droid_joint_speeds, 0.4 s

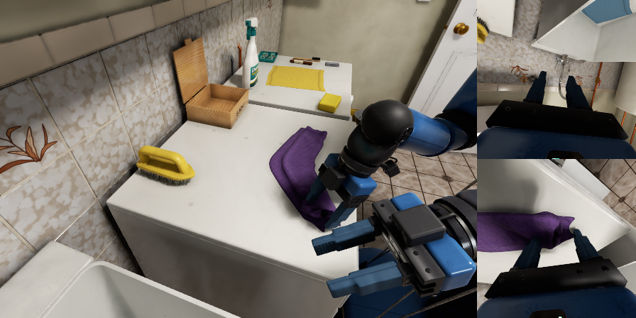R joints -39 13 103 -5 -101 5, 462 73 878, 25 11 -96, -53 85 -5, 65. L joints 1 -17 139 -19 -57 18, 495 282 1022, 88 28 -39, -31 95 0, 40. Torso joints 668. Base. Camera 575 443 1308, 16 -75 -65, -98 -21 0

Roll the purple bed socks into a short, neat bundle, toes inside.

[0.01, -0.01, -0.10, 0.01, 0.08, -0.02, 0.31, 0.01, 0.03, -0.02, -0.01, -0.02, 0.07, 0.57, 0.000, 0.000, 0.000, 0.000]
